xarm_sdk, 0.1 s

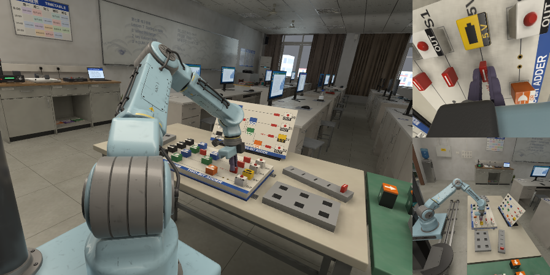R 593 78 50, 1 -20 -98, -100 0 -1, 11. Base. Camera -128 -248 415, 80 52 -31, 56 -83 7
arm.set_servo_cartesian([593.0, 78.1, 50.4, -179.5, -11.4, -89.9])
arm.set_gripper_position(125)
base.move(0.0, 0.0, 0.0)

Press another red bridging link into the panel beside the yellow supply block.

arm.set_servo_cartesian([593.0, 78.0, 53.4, -179.1, -11.3, -90.0])
arm.set_gripper_position(0)
base.move(0.0, 0.1, 0.0)
